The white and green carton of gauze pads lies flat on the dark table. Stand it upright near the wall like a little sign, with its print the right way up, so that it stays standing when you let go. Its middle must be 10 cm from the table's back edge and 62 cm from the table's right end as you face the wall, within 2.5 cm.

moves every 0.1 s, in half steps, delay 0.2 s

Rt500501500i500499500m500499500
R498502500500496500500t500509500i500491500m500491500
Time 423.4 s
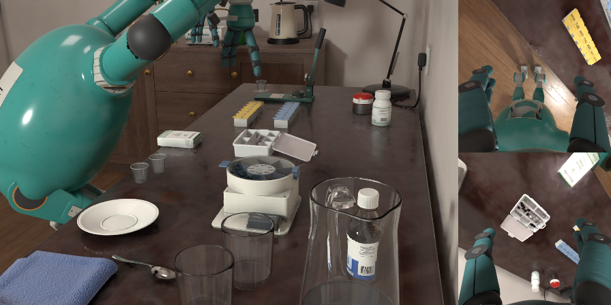C520 R505560573500600500452500588126t500425646i512574647m488574647e456535528 L478557684500600500547500412126t500575645i512426647m488426647e432517740

R492506503502492500500t500512500i500488500m500488500
R486512504504484501500t500511500i500489500m500489500e493514491
R482516504506476501500t500508499i500490499m500490499e493522489
R479520507508470501500t500506500i500496500m500496500e492526487
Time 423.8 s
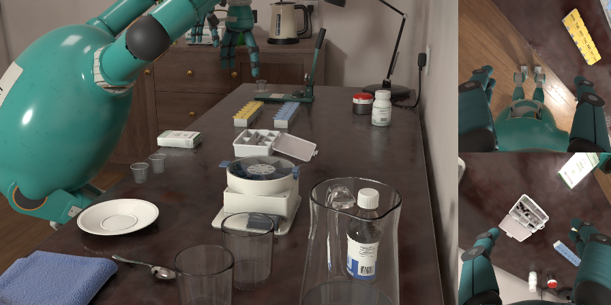C520 R503561574499600501447499585108t500436646i512562647m488562647e455537527 L478557684500600500547500412126t500575645i512426647m488426647e432517740

R475524509510466501500t500505500i500496500m500496500e486524486
R473524510510464501500t500499500i500497500m500497500e480516486
R473524510508464501500t500508502i500489501m500489501
R475524509510464501500t500501500i500500499m500500499
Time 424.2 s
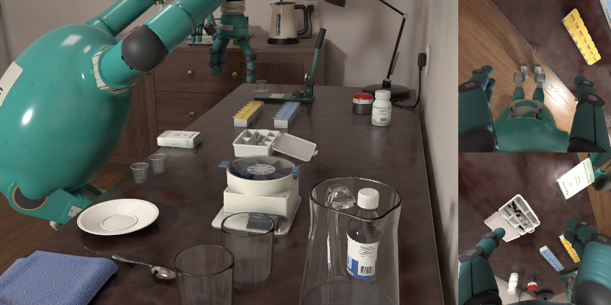C520 R498566575498600507428493569097t500442646i512556647m488556647e452541524 L478557684500600500547500412126t500575645i512426647m488426647e432517740

R477524507510464501500t500510500i500493500m500493500
R477522507510464501500t500498498i500504499m500504499
R477522509508464501500t500498499i500503500m500503500
R477522509508464501500
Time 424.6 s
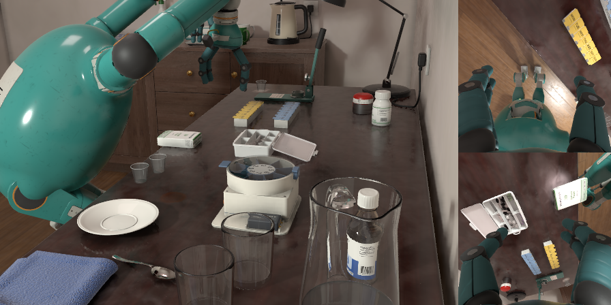C520 R493571577495599514412489546085t500448646i512550647m488550647e448544521 L478557684500600500547500412126t500575645i512426647m488426647e432517740

R477524507510464501500t500498500
R479522507510464501500e481506492
R479522507510464501500e483500496
R479522507508464503500e489506495
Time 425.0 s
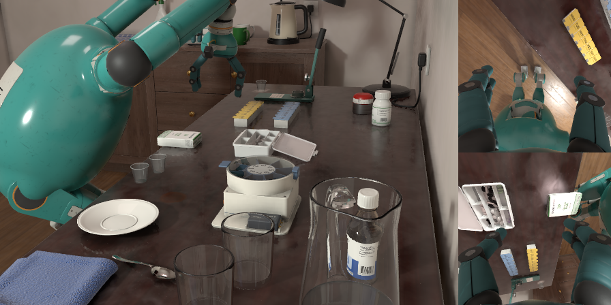C520 R488575579490598518403486520093t500444646i512554647m488554647e444547519 L478557684500600500547500412126t500575645i512426647m488426647e432517740

R481522507510464501500e494510497
R483520506510464501500
R481520507510462501500
R483520508508462501500
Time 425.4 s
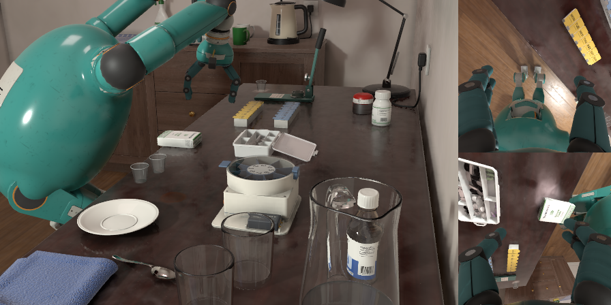C520 R483580581483596522401484493093t500444646i512554647m488554647e442549518 L478557684500600500547500412126t500575645i512426647m488426647e432517740

R485520508508464501500
R483520506510464501500
R482520504510464501500
R485520506508464501500
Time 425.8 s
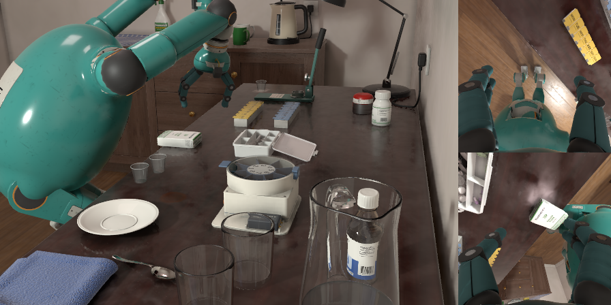C520 R479584582476594523408485464093t500444646i512554647m488554647e443552518 L478557684500600500547500412126t500575645i512426647m488426647e432517740

R487520506508464501500
R487518506510464501500
R487518506510464501500e504502501
R487518506510464501500
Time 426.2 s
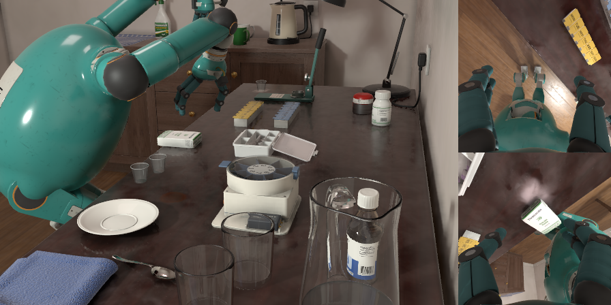C520 R476589583469593522421488440093t500444646i512554647m488554647e444555518 L478557684500600500547500412126t500575645i512426647m488426647e432517740

R487518506508464501500
R489518506508464501500
R488518504510464501500
R488516504510464501500
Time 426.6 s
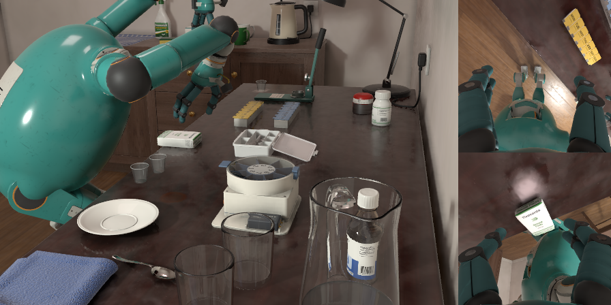C520 R473592584463591519440492420093t500444646i512554647m488554647e446555518 L478557684500600500547500412126t500575645i512426647m488426647e432517740

R491516505510464501500
R491516505508468501500
R492516503506472499500
R490518503504480499500
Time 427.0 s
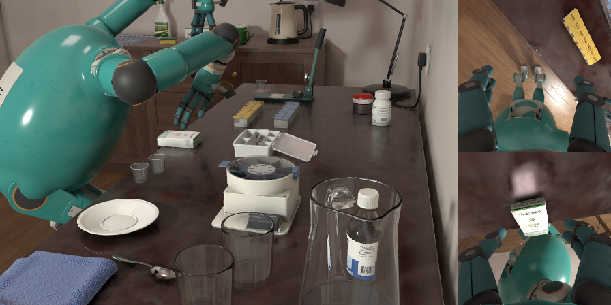C520 R471596585458589515463498407093t500444646i512554647m488554647e448557519 L478557684500600500547500412126t500575645i512426647m488426647e432517740

R488522504e496498499
R490518503e492496497
hold
hold
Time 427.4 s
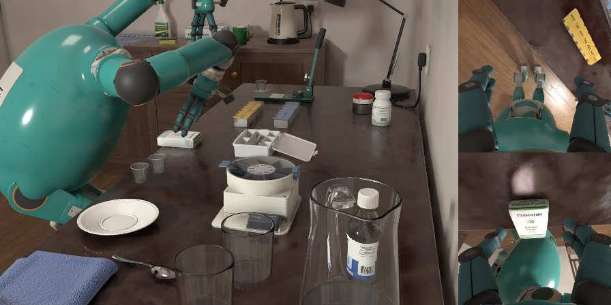C520 R468600586456589513471500404093t500444646i512554647m488554647e448557519 L478557684500600500547500412126t500575645i512426647m488426647e432517740

hold
R500502502
R499504504
R499508506
R499508506
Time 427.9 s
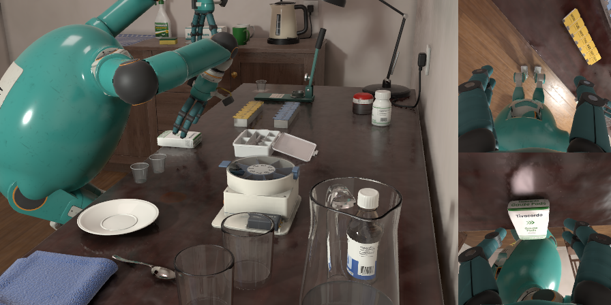C520 R468601586457589513471500404093t500444646i512554647m488554647e448557519 L478557684500600500547500412126t500575645i512426647m488426647e432517740

R497508504500498500500
R497510504
R497510504
R497510504
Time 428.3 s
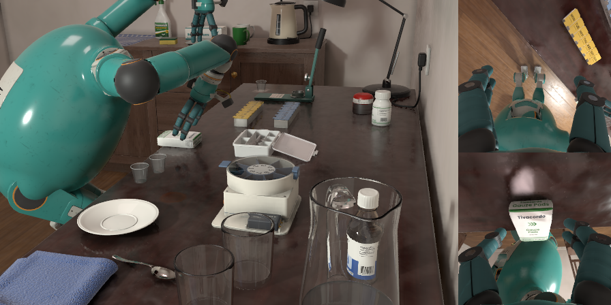C520 R468603587457589513472500404093t500444646i512554647m488554647e449557519 L478557684500600500547500412126t500575645i512426647m488426647e432517740

R496508502
R496508502
R496510502
R496510502t500502500
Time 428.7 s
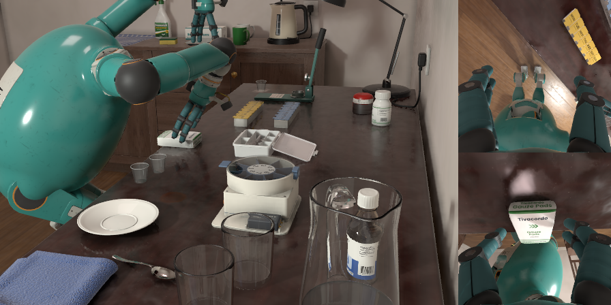C520 R467604588456589513472500404093t500444646i512554647m488554647e449557519 L478557684500600500547500412126t500575645i512426647m488426647e432517740

R496510501t500503500i500499500m500499500
R496510501t500507500i500496500m500496500
R496510502t500504500
R496508502t500503500i500495500m500495500
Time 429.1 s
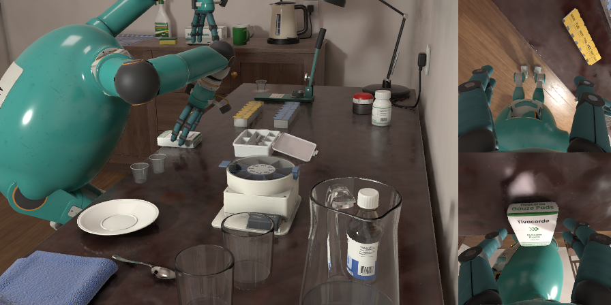C520 R466607588456589513472500404089t500447646i512553647m488553647e449557519 L478557684500600500547500412126t500575645i512426647m488426647e432517740

R496508501
R496510501
R496508501
Ri500498500m500498500
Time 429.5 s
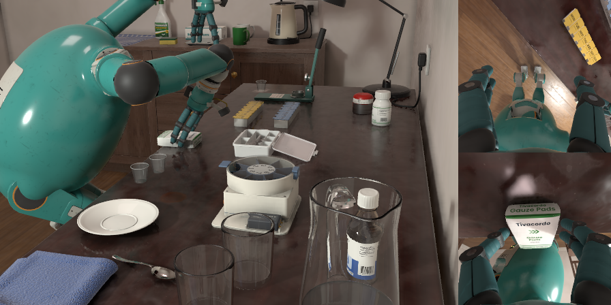C520 R465609589457589513472500404082t500450646i512549647m488549647e449557519 L478557684500600500547500412126t500575645i512426647m488426647e432517740

Rt500504500i500495500m500495500
Rt500499500i500499500m500499500
Rt500499500i500499500m500499500
Rt500503500i500495500m500495500
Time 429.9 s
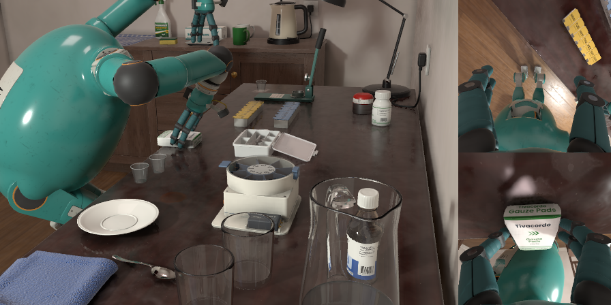C520 R465609589457589513472500404078t500451646i512546647m488546647e448557519 L478557684500600500547500412126t500575645i512426647m488426647e432517740

Rt500505500i500495500m500495500
Ri500495500m500495500
Rt500504500i500495500m500495500
Rt500498500i500495500m500495500
Rt500499500i500499500m500499500
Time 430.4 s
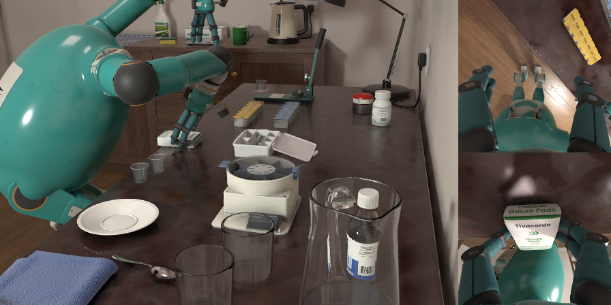C520 R465609589457589513472500404070t500454646i512542647m488541647e448557519 L478557684500600500547500412126t500575645i512426647m488426647e432517740

Rt500504500i500498500m500498500
Rt500509500i500497500m500497500
R500492500
R500482500i500495499m500495499
R504468498499500496500t500507499i500494499m500494499
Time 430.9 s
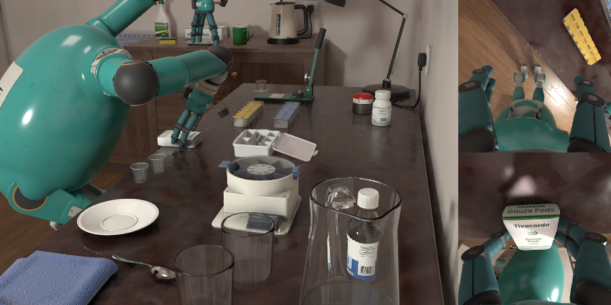C520 R465609589456589513472500404068t500455646i512540647m488540647e448557519 L478557684500600500547500412126t500575645i512426647m488426647e432517740

R509454493496500488500
R520446481493500479500
R534444469492500471500e490500497
R553448457490502467500e486486498
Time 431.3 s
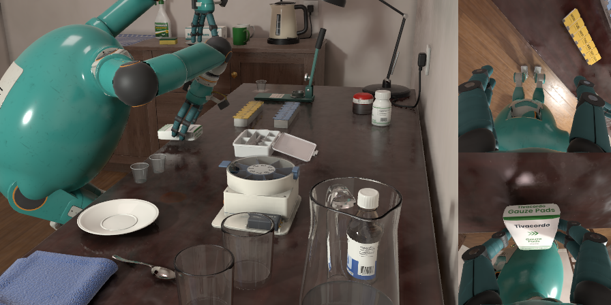C520 R467601588462592511472500404067t500455645i512540647m488540647e448558519 L478557684500600500547500412126t500575645i512426647m488426647e432517740

R566454447489502465500e475470497
R575460440489500465500e471464498
R579466437490500467500e471466498
R581474437490500469500e479484497
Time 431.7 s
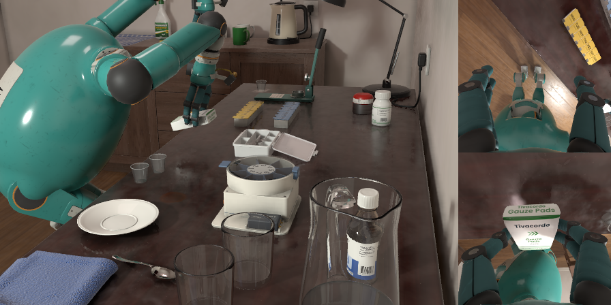C520 R479590578486599505471501404067t500455645i512540647m488540647e443553518 L478557684500600500547500412126t500575645i512426647m488426647e432517740

R582478435490500471500e490498497
R583480437490500471500e496504499
R584484435490500471500e496504499
R584488435492500471500
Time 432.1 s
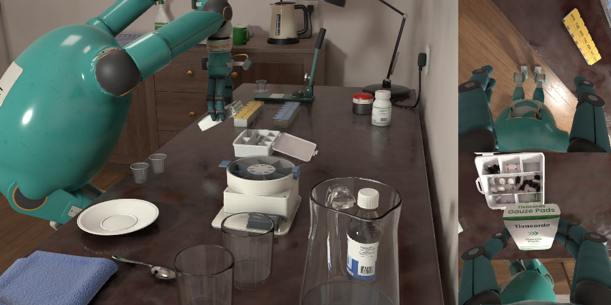C520 R497585564508600498472500404067t500455645i512540647m488540647e440551517 L478557684500600500547500412126t500575645i512426647m488426647e432517740

R584490435492502471500
R586492434490502471500
R586494434490500471500
R587496436492500471500
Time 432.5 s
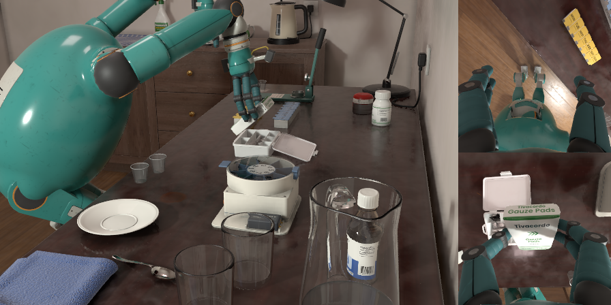C520 R516582550528596492471500404067t500455645i512540647m488540647e440553517 L478557684500600500547500412126t500575645i512426647m488426647e432517740

R585498437492500471500
R587502436490500471500
R587504436490500471500
R587508436492500469500
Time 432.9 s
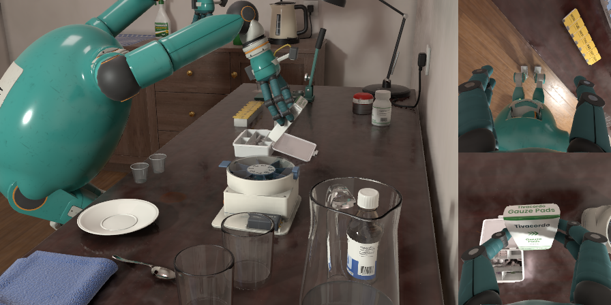C520 R535580535547587486471500404067t500455645i512540647m488540647e442555517 L478557684500600500547500412126t500575645i512426647m488426647e432517740

R587510436492500467500
R587516436490500467500
R585522439489500465500
R579530441489500463500
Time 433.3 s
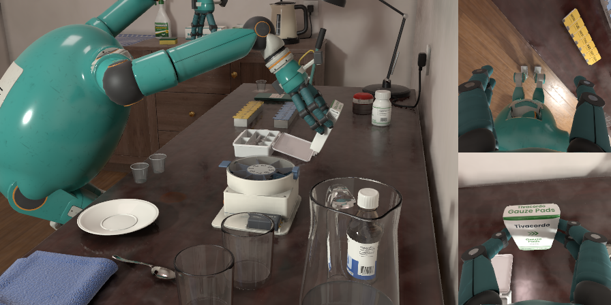C520 R553581521565574481471500404067t500455645i512540647m488540647e445558518 L478557684500600500547500412126t500575645i512426647m488426647e432517740

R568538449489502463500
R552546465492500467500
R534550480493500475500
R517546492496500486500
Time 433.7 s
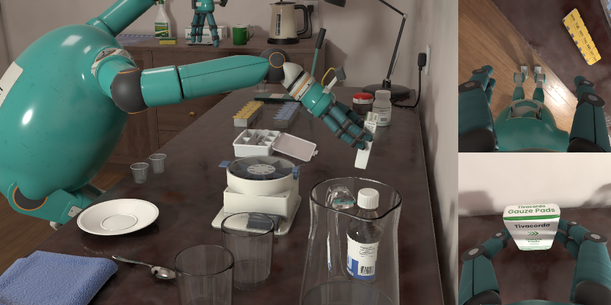C520 R570588508582551475471500404067t500455645i512540647m488540647e447563518 L478557684500600500547500412126t500575645i512426647m488426647e432517740

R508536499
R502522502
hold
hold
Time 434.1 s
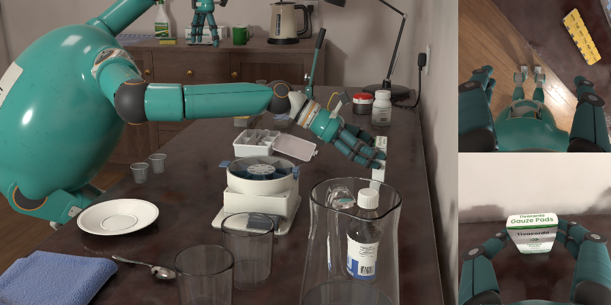C520 R573595507585546474471500404067t500455645i512540646m488540647e448568518 L478557684500600500547500412126t500575645i512426647m488426647e432517740

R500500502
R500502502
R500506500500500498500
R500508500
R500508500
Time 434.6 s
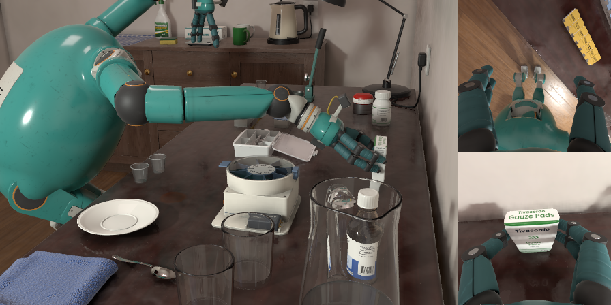C520 R573596507585546474471500404067t500455645i512540646m488540647e448568518 L478557684500600500547500412126t500575645i512426647m488426647e432517740

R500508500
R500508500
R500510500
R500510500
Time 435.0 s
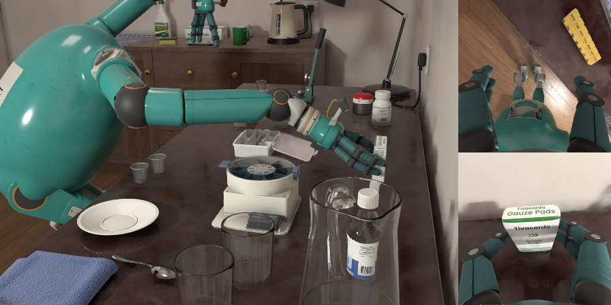C520 R573598507585545474471500404067t500455645i512540646m488540647e448569518 L478557684500600500547500412126t500575645i512426647m488426647e432517740

R500500500
R500498498
hold
hold
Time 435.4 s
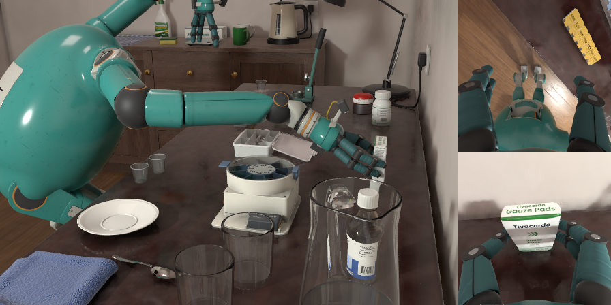C520 R573598507585545474471500404067t500455645i512540646m488540646e448569518 L478557684500600500547500412126t500575645i512426647m488426647e432517740

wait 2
Rt500505500i500497500m500496500
Rt500501500i500499500m500499500
Rt500499500i500501500m500501500
Rt500498500i500502500m500502500
Rt500497500i500504500m500504500
Rt500496500i500505500m500505500
Ri500506500m500506500
Rt500499500
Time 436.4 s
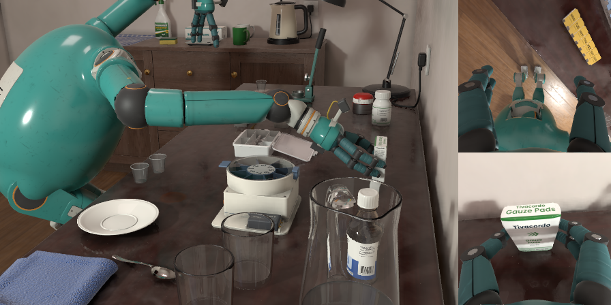C520 R573598507585545474471500404073t500452645i512543647m488543647e448569518 L478557684500600500547500412126t500575645i512426647m488426647e432517740

hold
hold
R498500500t500497500i500505500m500504500
R492496503t500490500i500512500m500511500
R483488506t500490500
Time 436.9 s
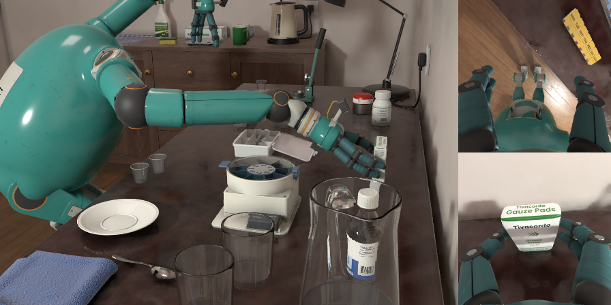C520 R573598507585545474471500404080t500450645i512548647m488548647e448569518 L478557684500600500547500412126t500575645i512426647m488426647e432517740

R469480508i500507500
R457468512
R447454515
R442444518
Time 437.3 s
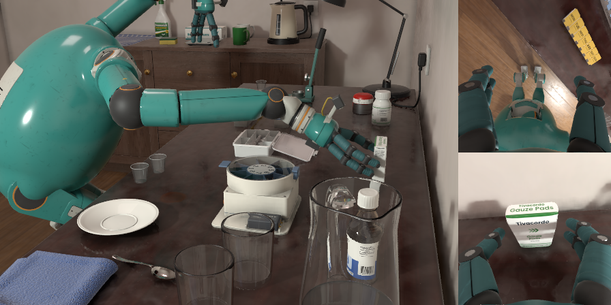C520 R568595508585545474471500404100t500441645i512559647m488558647e442569517 L478557684500600500547500412126t500575645i512426647m488426647e432517740

R442436516
R445436515
R455444514
R465454511
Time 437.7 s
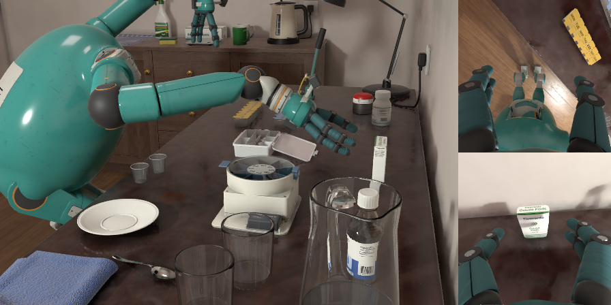C520 R556582512585545474471500404101t500440645i512559647m488558647e431567515 L478557684500600500547500412126t500575645i512426647m488426647e432517740

R477464507
R486478504
R494490501
hold
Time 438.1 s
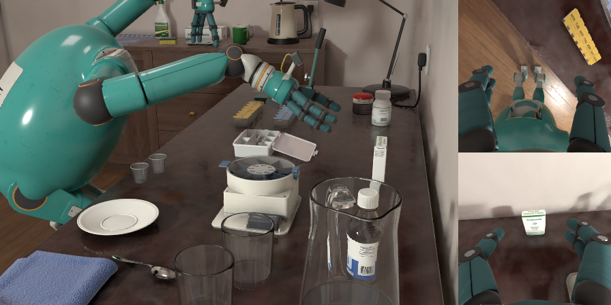C520 R549573514585545474471500404101t500440645i512559647m488558647e427565514 L478557684500600500547500412126t500575645i512426647m488426647e432517740

R500500500
hold
hold
hold
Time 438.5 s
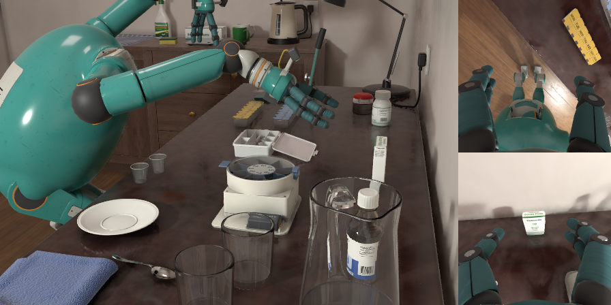C520 R548573514585545474471500404101t500440645i512559647m488558647e427565514 L478557684500600500547500412126t500575645i512426647m488426647e432517740

hold
hold
hold
hold
